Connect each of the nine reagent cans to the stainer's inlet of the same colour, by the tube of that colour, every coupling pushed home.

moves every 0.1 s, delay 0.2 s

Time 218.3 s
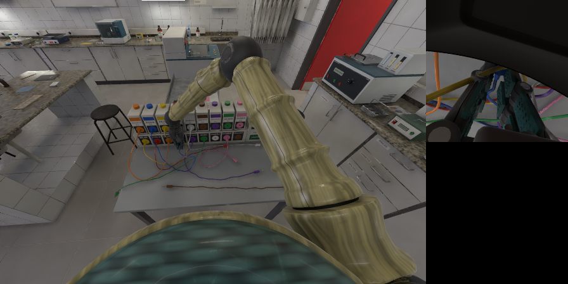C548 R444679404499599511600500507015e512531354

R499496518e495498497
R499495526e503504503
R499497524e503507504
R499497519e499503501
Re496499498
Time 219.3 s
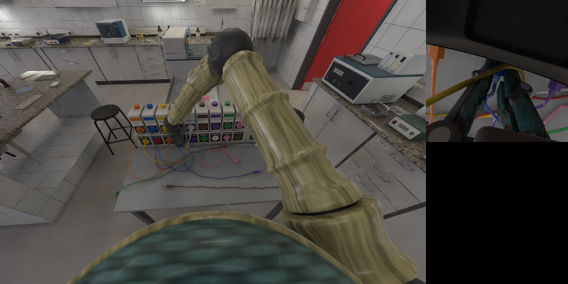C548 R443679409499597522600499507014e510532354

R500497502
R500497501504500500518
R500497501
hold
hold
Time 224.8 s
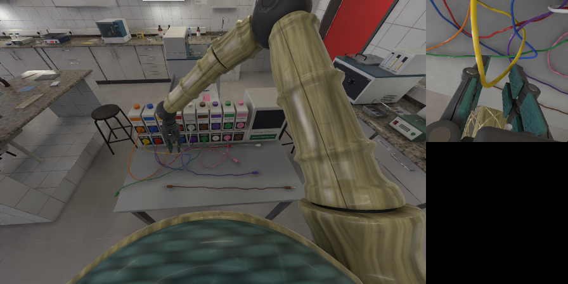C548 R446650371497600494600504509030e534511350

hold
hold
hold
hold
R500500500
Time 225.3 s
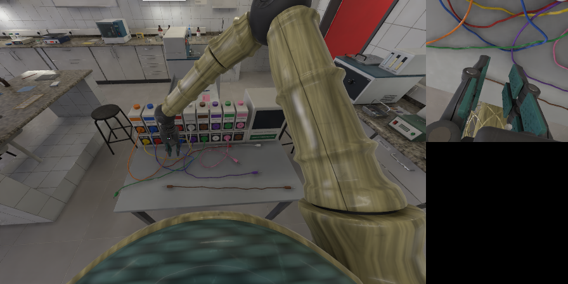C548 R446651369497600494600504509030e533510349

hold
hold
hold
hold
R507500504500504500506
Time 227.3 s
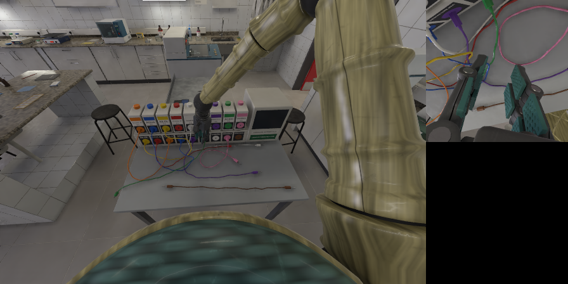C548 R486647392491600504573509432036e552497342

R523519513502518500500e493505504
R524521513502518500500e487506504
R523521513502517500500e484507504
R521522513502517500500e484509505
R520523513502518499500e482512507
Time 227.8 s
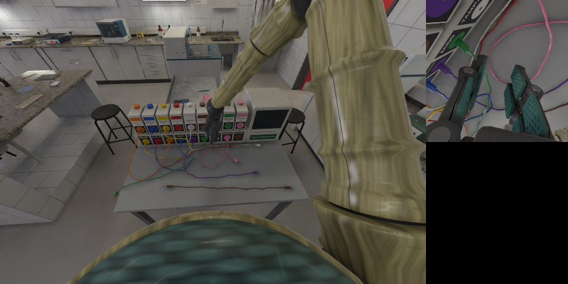C548 R499657400493599510545512412036e548500344

R520523514501518499500e481513507
R518524515501518499500e480516508
R514525515502516499500e480518509
R508522514502510500500
R504519511
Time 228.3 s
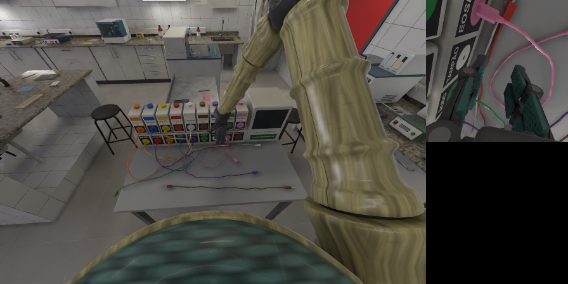C548 R511671409498599515510515402036e539508349

R501511507
hold
hold
hold
R502508500500500499479
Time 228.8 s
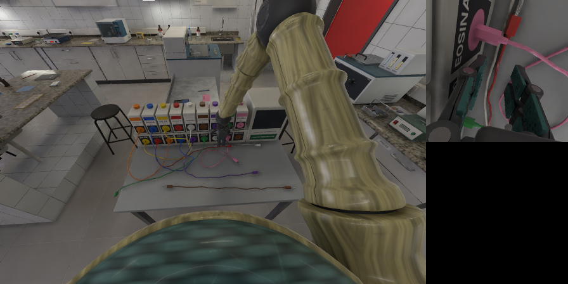C548 R512676412498599515507515401036e538513352

R504517502
R504520502
R503518502
R502517501
R501516502
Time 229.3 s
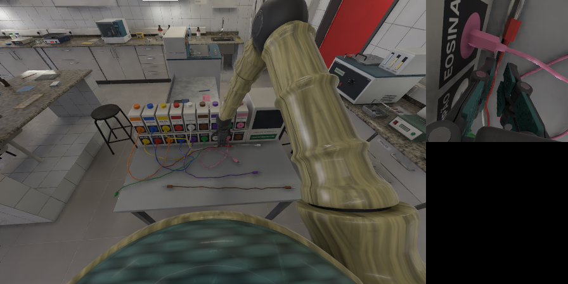C548 R513684412499599515507515401015e536519355

R500512501
R500507501
R500502501
hold
R500500499500501500485
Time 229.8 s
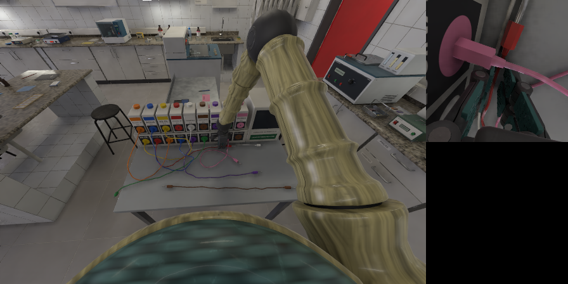C548 R513690413499599515508515401015e535524357

hold
hold
hold
R499500500
R495499500
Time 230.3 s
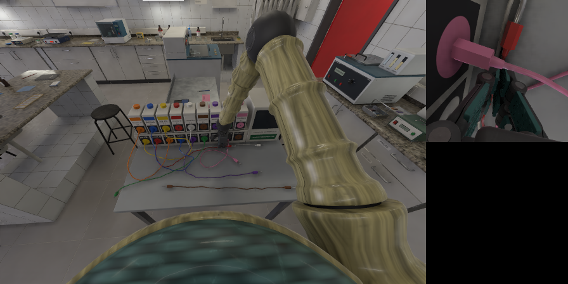C548 R514690413499599515507515401004e534524357

R489499499
R481498498
R475499497e484501497
R472500497e483502497
R473501497
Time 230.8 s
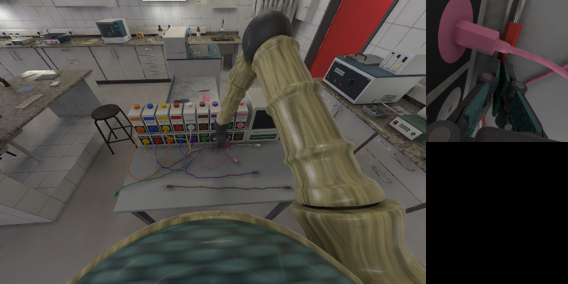C548 R506689413500599515507515401004e529524356

R479501497
R487500498500500500518
R493500499
hold
hold
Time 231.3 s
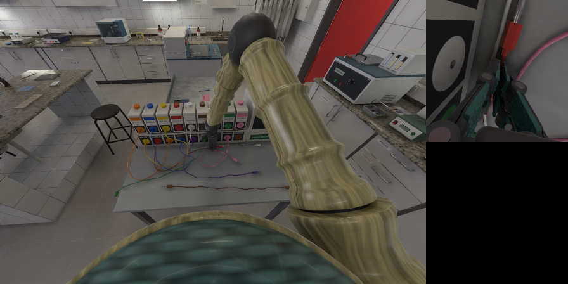C548 R496690411500599515507515401010e522525354

R501498500500500501504
R500489498
R501480497500500500518
R506477496500500498500
R512479495500500496500
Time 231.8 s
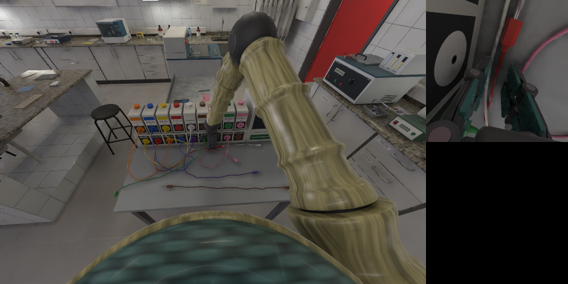C548 R496687411499599515506515401029e523521353

R515480497501500496500
R515482497500501496500
R509489498
R502497499500500499500
R500500500
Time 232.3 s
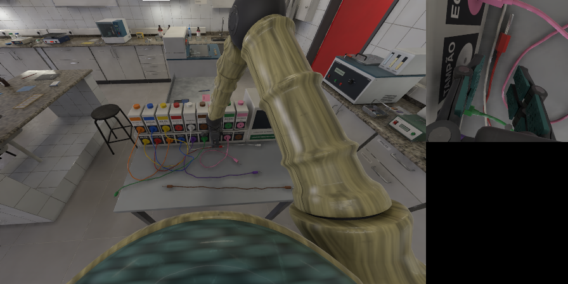C548 R503676409505599516507516401044e522512348

hold
R500501500500500500481
R501508502501501502500
R503516504502502505500
R504520505503502506500
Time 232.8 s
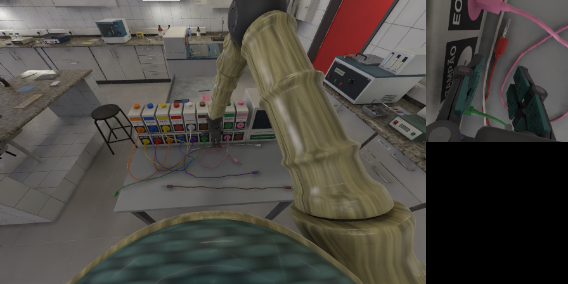C548 R503677410504599517506516402030e522513349

R504520505504501505500
R502518504503500503500
R499517503
R499513502
R500507501
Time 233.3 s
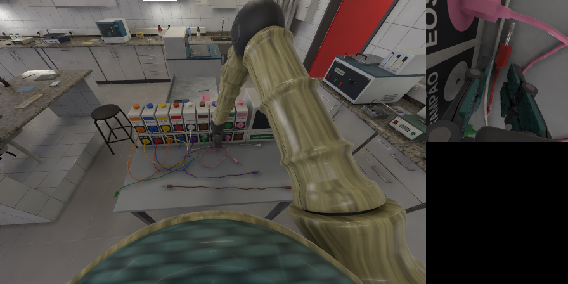C548 R505687412498598521503521402025e524522353

R500502501
hold
hold
R500500499500500500475
hold
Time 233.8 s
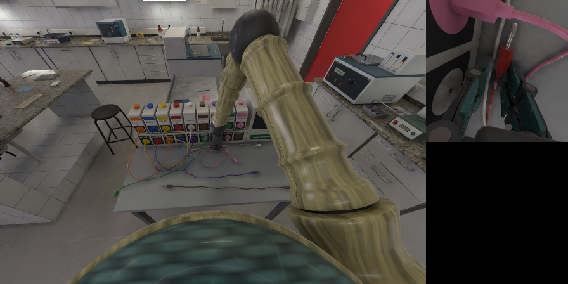C548 R505690412498598521503521402025e523523354

hold
hold
hold
hold
R492497501
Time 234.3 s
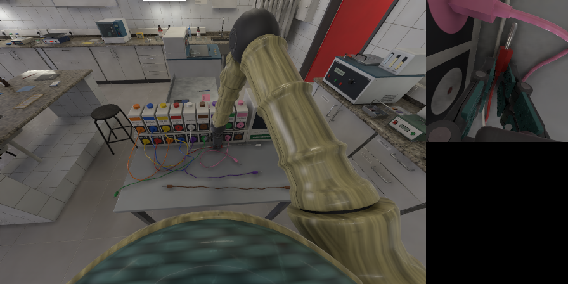C548 R505689412498598521503521402015e523523354

R485490500e498494497
R488475495499497500500e506480492
R495462490499494500500e517468488
R500458488498489500500e529466489
R501462486497484500500e537471491
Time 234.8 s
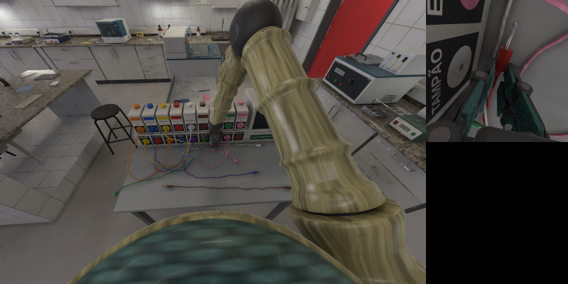C548 R500677410496598520510520403015e525515350

R501466486497481500500e541475492
R500467486497481500500e541477491
R499465485497481499500e540479491
R498466484497481499500e538482490
R494467484498482499500e533485490
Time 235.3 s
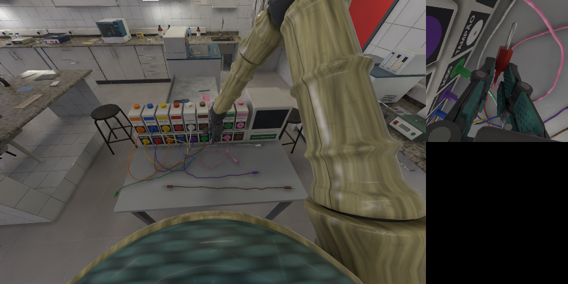C548 R500660402492599514540516410015e544501345

R488470484497482499500
R480473486498481498500
R473479487498481498500
R467486489498482498500
R464491492498482499500e497509507
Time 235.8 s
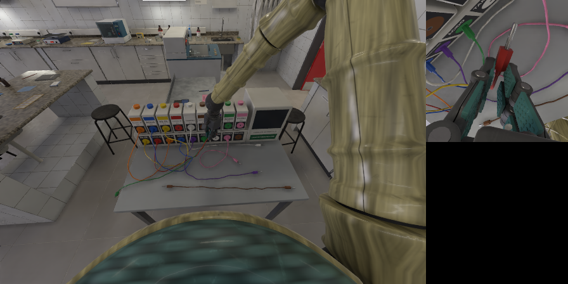C548 R490644394492599507572511431015e555494340

R464496494498482499500e494513510
R464499494498481498500e489514511
R463499494499481498500e485514510
R462499495499482498500e483514509
R463500495499482498500e481514508
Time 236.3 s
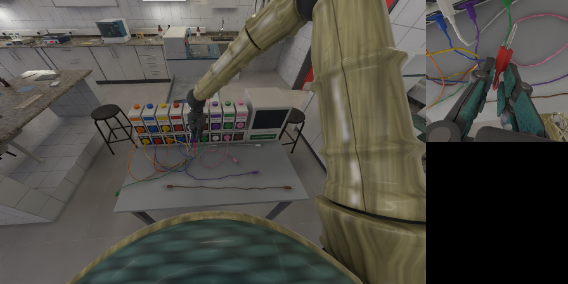C548 R472642390494600501590506457015e550500345

R464501496500482498500e480515508
R464503499500482499500e479517509
R464505503500482498500e477520510
R468510510500482498500
R475516516500483498500
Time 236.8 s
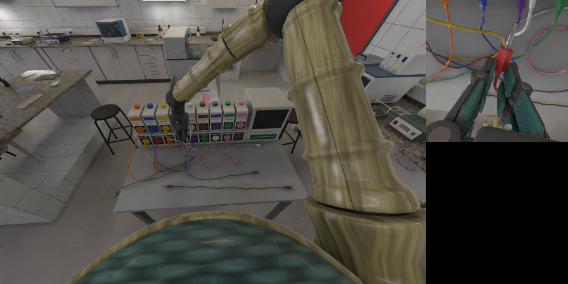C548 R450643390499600499600501494015e538509350

R486517519500489499500
R495514518
R499507510
hold
R500499500
